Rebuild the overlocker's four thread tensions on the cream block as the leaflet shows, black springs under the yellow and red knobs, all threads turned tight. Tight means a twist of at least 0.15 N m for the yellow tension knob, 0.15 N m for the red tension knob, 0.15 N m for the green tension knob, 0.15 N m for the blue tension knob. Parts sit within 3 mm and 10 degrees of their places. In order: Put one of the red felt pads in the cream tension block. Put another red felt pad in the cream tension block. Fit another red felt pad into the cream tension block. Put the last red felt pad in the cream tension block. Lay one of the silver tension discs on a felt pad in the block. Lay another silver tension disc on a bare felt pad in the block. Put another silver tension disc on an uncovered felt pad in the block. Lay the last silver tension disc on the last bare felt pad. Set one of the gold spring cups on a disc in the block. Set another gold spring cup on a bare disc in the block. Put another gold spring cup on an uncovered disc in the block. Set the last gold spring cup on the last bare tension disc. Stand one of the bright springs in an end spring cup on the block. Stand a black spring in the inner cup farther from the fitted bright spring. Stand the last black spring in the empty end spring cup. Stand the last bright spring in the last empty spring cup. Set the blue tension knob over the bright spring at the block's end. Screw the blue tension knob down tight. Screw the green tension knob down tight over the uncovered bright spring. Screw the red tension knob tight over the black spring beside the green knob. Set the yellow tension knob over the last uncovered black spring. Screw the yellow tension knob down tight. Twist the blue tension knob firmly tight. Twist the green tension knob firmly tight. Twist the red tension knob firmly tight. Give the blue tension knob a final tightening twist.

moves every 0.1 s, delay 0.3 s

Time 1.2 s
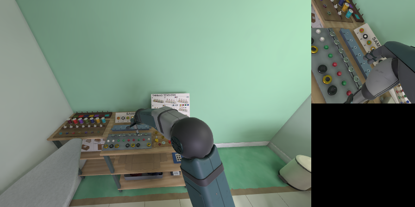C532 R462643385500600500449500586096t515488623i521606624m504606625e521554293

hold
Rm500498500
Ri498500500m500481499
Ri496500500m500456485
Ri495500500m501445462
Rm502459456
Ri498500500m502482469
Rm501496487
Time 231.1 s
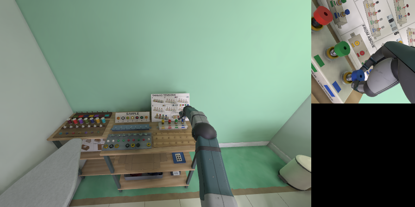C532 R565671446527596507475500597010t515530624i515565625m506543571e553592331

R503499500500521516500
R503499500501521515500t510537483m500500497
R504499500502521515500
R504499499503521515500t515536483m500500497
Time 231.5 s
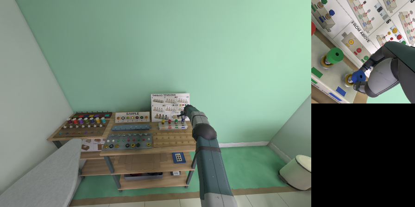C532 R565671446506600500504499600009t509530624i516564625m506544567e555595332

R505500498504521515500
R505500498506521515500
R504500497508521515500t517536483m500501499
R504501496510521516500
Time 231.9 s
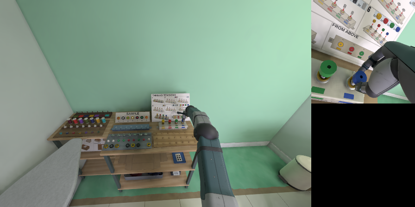C532 R566670446484598506535500593008t507531623i517564625m506544564e556592331

R504501496511520516500
R503502496513519516500t519536484
R503502496514517515500
R503502497509510509500
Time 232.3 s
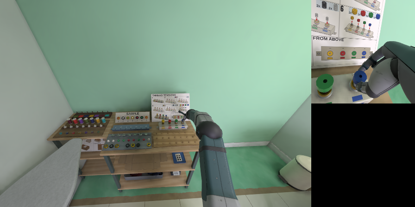C532 R566670446466590527562500578008t506531623i517564625m506545563e556586328

R503501499503504503500t520535484
hold
hold
Rt511519494i502480493
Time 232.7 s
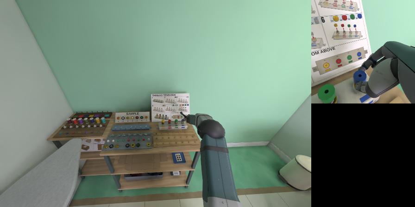C532 R565670445459580544574500568008t508532623i517565626m506545563e556584327

Rt499500500i500499500
Rt499498500i500502500
Rt500496500i500504500
Rt503490500i500508499m500499503
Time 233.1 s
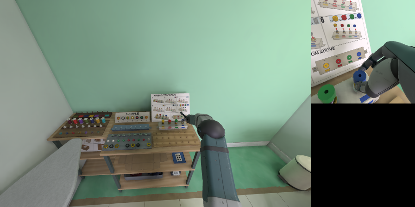C532 R566670445459580544574500568010t508531623i517566626m506545563e557584327

Rt506490501i499508499m500500506
Rt506494501i498503500m500500506
Rt505499501m500500506
Ri499498500m500500505
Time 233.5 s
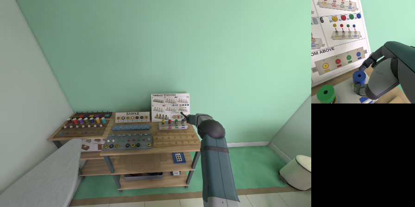C532 R566671445459580544574500567022t510522623i517574625m506544566e557584327

Rm500500504
hold
Rm500500502
hold
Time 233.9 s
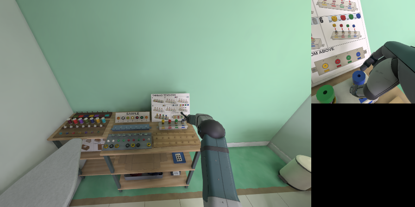C532 R566671445459580544574500567023t515521624i515573625m506544573e557584327

hold
R500499500498498498500
R499497501495495495500
R499496502494494494500
R500497501494493494500
R500496501495493494500
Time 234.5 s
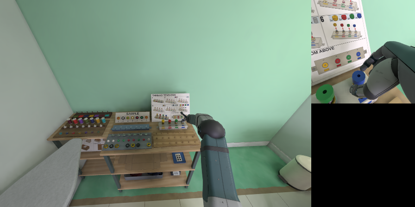C532 R566670445461583540571500570023t515521624i515573625m506544574e557584327

R499494501495493494500
R499493501495493495500
R499493502495494495500
R498493502496493495500
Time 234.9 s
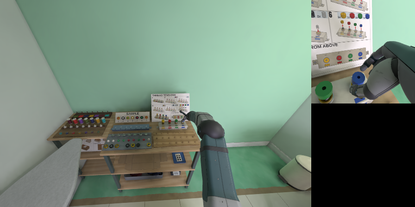C532 R566669445465589529564500577023t515521624i515573625m506544574e557585327

R496493501497492494500
R495493500497492494500
R494493501496492495500
R492494501496492495500
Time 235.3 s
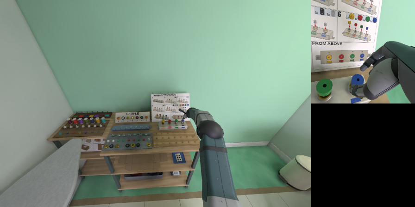C532 R565666446470593520555500583023t515521624i515573625m506544574e556586328

R491496500497492495500
R490497500498492495500
R490498501498491495500
R489499501497491494500
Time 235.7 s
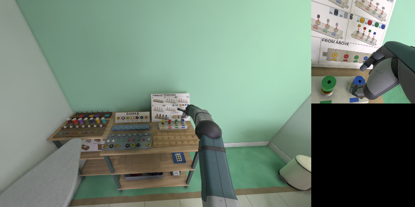C532 R563663445476596513546500589023t515521624i515573625m506544574e555586328

R488499500498491495500
R488499500498491495500
R489499500498491495500
R489501500499491495500
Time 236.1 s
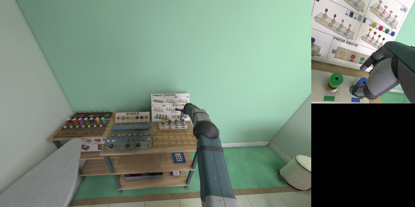C532 R558663445483598506532500595023t515521624i515573625m506544574e553588329

R489502500499491495500
R489503500499491495500
R490503500499491495500
R492505499499491495500
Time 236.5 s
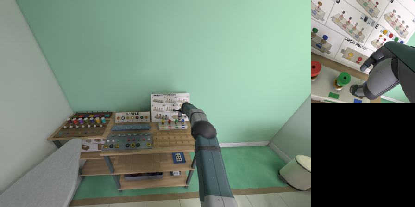C532 R554663445491600502519500598023t515521624i515573625m506544574e551589330

R494506499500492495500
R495506500500492495500
R495506500500491494500
R495508500500489492500
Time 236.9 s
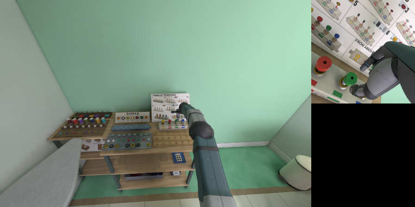C532 R550665445499600500506500600023t515521624i515573625m506544574e549590330

R496510500501486490500
R498509499501485489500
R499506499501486490500
R499503499501491494500
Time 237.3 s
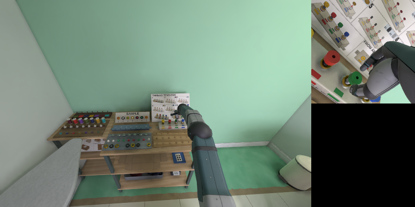C532 R549668445509600501491500600023t515521624i515573625m506544574e548591331

R499501500501497498500
hold
hold
Rt501505500i500495500
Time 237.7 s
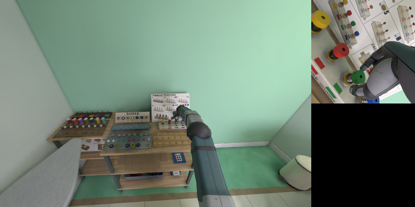C532 R549670445521598505475500597023t515521624i515573625m506544574e547591331

R500500500500502501500
R501499501499510508500i500495500
R502499501498519514500t500504500i500495500
R503500501498523517500t500504500i500495500
R504500500500524518500t500499500i500495500
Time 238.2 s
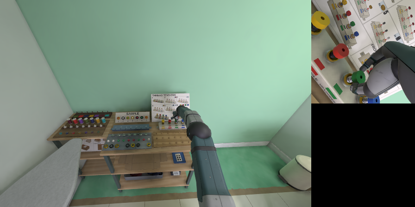C532 R549670445516599504481499598016t515525624i515569625m506544574e547591331

R504500499502525518500t501506498i501494498
R503500499504524517500t503521494i503480493m500500497
R504501498505523517500t504534487i505468486
R504501497507523518500t505534486i505468485m500500497
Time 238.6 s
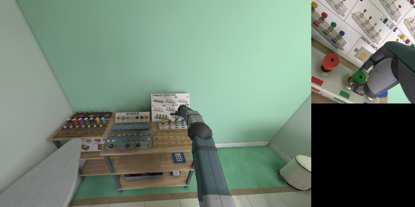C532 R549670445493600501513500599014t514525625i515566626m506544574e549592331

R504501497510523518500t505526491i503475490m500500497
R504501496510520517500t507527490i503473488m500500497
R503501497507512511500t510530488i505470486m500500497
R503501498503505504500t512533486i506466483m500500497
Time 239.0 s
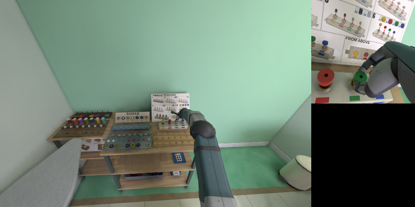C532 R549670445467592520551499586010t510529623i516564625m506544571e550585328

Rt512533486i504465482m500500497
Rt513533485m500500497
R503501499500501501500m500500497
R503501498505506505500
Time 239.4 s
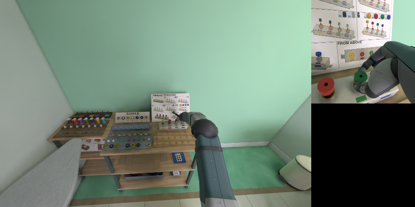C532 R549670445461587530560500580009t509530623i516564625m506544567e550583327

R504502497510511511500
R504503496513513514500t515533486m500501498
R504503496513512514500
R504503497509507508500
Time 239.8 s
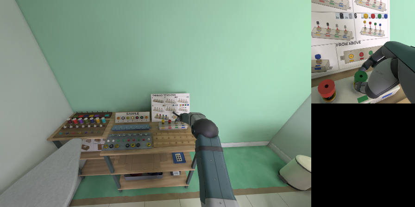C532 R549670445456581539566500575008t508531622i516565625m506544564e550582327

Rt517532486
hold
R504501499500501500500
R504501499500501501500
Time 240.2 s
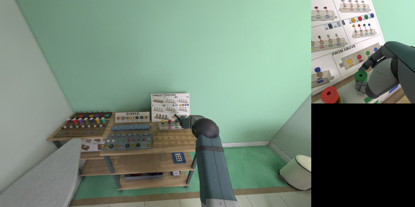C532 R549670444451569553574500568009t509532622i516566626m506545562e550582326

R505501496503503503500
R505501495505504505500
R505501496503503503500t507531486i506466483
hold
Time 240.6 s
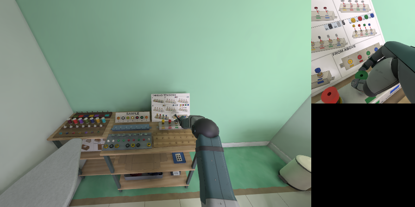C532 R549671445451567556575500566008t518531623i516564625m506545562e550582326

R504500496
hold
Rt505524491i504473489
R505499496t502509498i501490498
R505498496t500499500i500501500
R504498497t500497500i500503500
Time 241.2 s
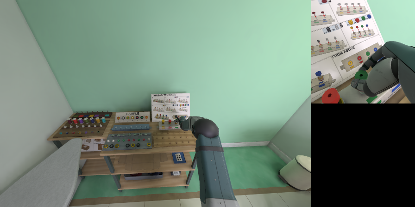C532 R549671444450564559576499565008t518531623i516564625m506545562e550582326

R504497498t500496499i500504499
R502496499497498497500t499492500i500506499m500499505
R500496501493496494500t498493501i499505500m500498507
R499496502492495493500t498495501i499503500m500499508
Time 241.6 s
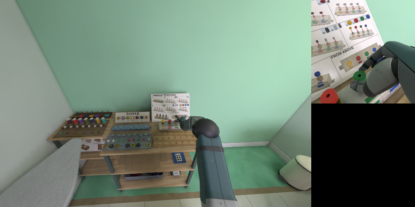C532 R550670444450564559576500565015t517526624i516568626m506545562e551582326

R500496502492495493500t498499500m500500506
R500496501493494493500t499501500m500500505
R500495501494494493500
R499495502494494493500
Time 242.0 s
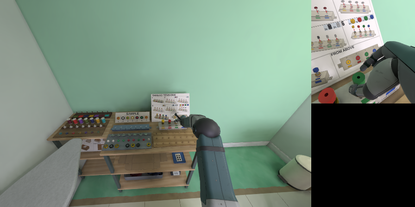C532 R550669444453574548572500570023t515520624i515573625m506543571e551581326

R499495502493494494500
R498495501494494494500
R498494501495493493500
R498494501495493493500
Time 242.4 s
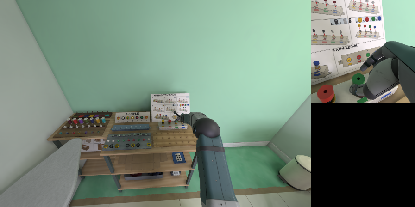C532 R550667444457583536565500576022t515521624i515573625m506543574e550581326

R498494501495493494500
R496495501496493494500
R494495501496492494500
R493496501496492494500
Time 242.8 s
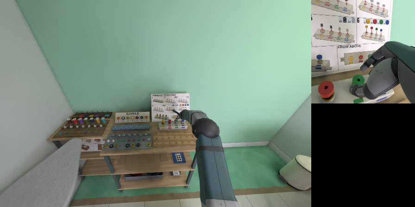C532 R549665444463589525557500582022t515521624i515573625m506543574e550581326

R493496501497492494500
R492497501497492494500
R491498501497492494500
R491498501498492494500
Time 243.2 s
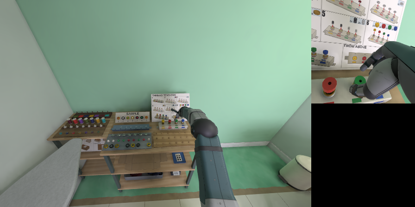C532 R547664444468593517548500588022t515521624i515573625m506543574e549582327

R491498501498492494500
R491499500498492494500
R491500500498491494500
R490500500498491494500
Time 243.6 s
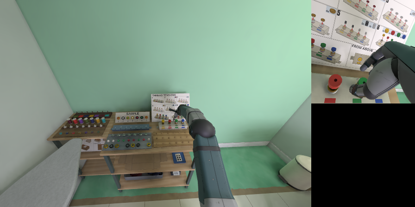C532 R543663444476597509534500594022t515521624i515573625m506543574e547584328

R490500500498491495500
R491501501499492495500
R492501500499492495500
R491502500499491494500
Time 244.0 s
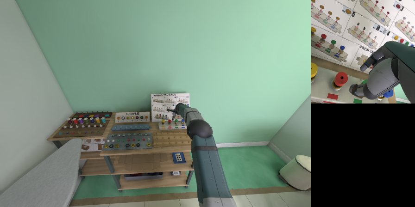C532 R540663444483598504523500597022t515521624i515573625m506543574e546585328

R491502500499491494500
R492503500500491495500
R493504500500492495500
R494504500500492495500
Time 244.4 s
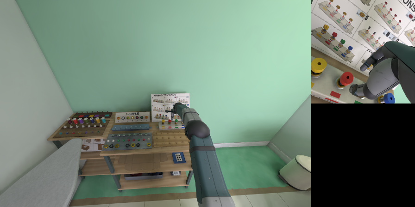C532 R536664444491600501510500600022t515521624i515573625m506543574e544587329

R494505500500491494500
R496505500500491494500
R497505500500492495500
R497505499501492495500
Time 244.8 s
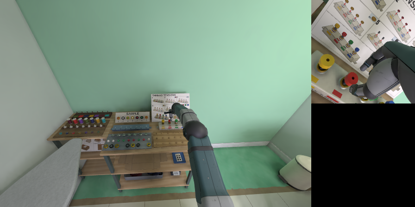C532 R534665444500600500497500600022t515521624i515573625m506543574e542589330

R497505499501492494500
R498506499502489492500
R498507500502487490500
R499505499502488491500
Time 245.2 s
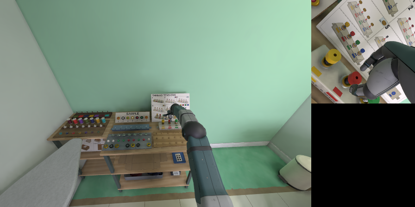C532 R533668444509600502482500598022t515521624i515573625m506543574e541590331

R499503499502491493500
R499501499502493495500
R499501499502493495500
hold
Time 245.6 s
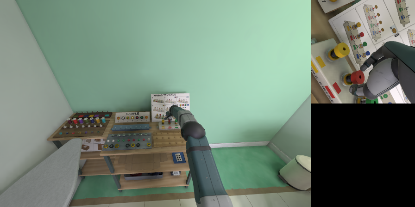C532 R532670444521597508465500594022t515521624i515573625m506543574e540590330

R500500500501499499500
hold
R500501500500500500500
Rt500505500i500496500
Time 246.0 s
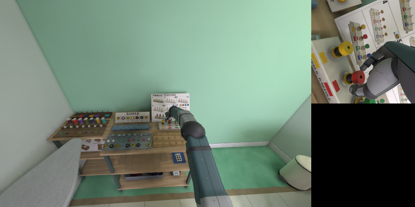C532 R532670444525596512459500591022t515521624i515573625m506543574e540589330

R500500500
Rt500505500i500496500
Rt500504500i500496500
R500500501499501501500t500504500i500496500
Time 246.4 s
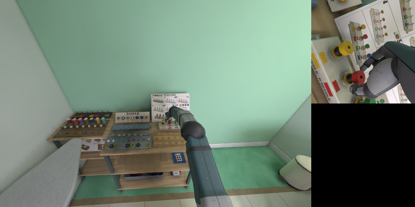C532 R532671444525596512459500591019t515523624i515571625m506543574e540589330

R501500501497509507500t500499500i500496500
R502499502496518514500i500496500
R503499502496522516500t501508498i501494498
R503500501497523517500t503524493i503481494m500500498
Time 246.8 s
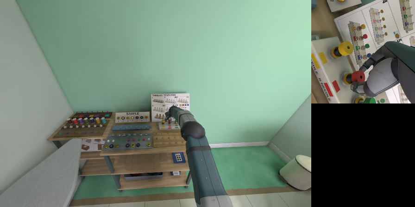C532 R532670444522597508465500594014t515526625i515567625m506543574e540590331

R503500500499523517500t504536486i505470487m500500497
R503500500500523516500t506538483i506467484m500500497
R503500499502522516500i505467484m500500497
R504500499503523517500t510537483m500500497
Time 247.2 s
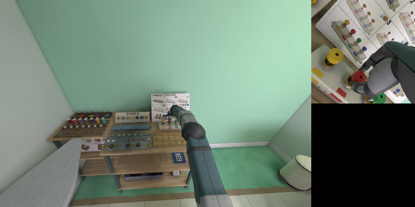C532 R532671444501600500494500600011t513528624i516564625m506543573e541592331

R505500498505523518500t513537484m500500497
R505501498507522518500i505467483m500500497
R505502497508521518500
R505502497509519518500t518535484m500500497
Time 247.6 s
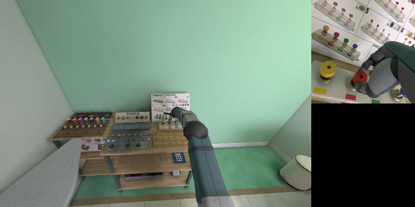C532 R532670444473596510533500595008t506531623i518564625m507543568e543587329

R505502498507512511500t520535484i505466483m500500497
hold
hold
Rt520534485m500501499
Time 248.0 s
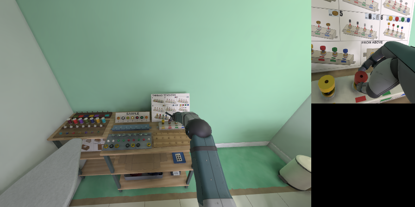C532 R532670444456585529555500583007t505532622i517565625m507543565e544583327

R503501500t515526490i503473488
R503500500t506509498i501490497
R503499501t499499500i499501500m500499501
R502498502t498497500i498503500
